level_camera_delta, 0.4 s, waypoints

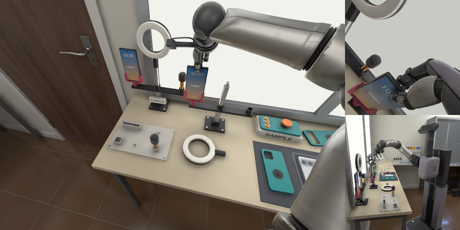R 85 288 468, 2 100 1, 17 -2 99, 4, tips 12 30 105, 19 47 105, 5 46 105, -9 36 47. Base. Head -10 48. Camera 1361, 0 74 67, 100 0 0

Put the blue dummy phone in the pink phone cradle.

R500499501499500500500t500499500i500501500m500501500r500500500 B500500500 E501500
